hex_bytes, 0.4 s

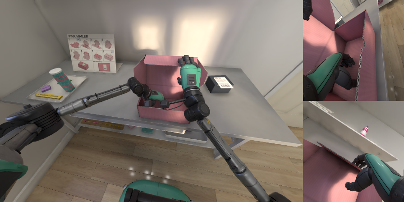R 124 247 421, -1 36 93, 1 -93 36, 65, tips 15 8 124, 21 87 125, 4 88 125, -13 87 122, -27 81 111. L 22 467 378, -1 100 1, -92 0 -39, 49, tips 15 -17 124, 21 -81 125, 4 -81 125, -13 -86 122, -28 -88 110. Base. Head 10 38. Camera 1264, -2 73 68, 100 3 0

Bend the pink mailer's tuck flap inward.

8037A68038008008005CA8008008008008008008017F18008008008007FD8537EF8008008008008008006B97F887380F8007C38077FE7E5807800800800800800800800800800800800
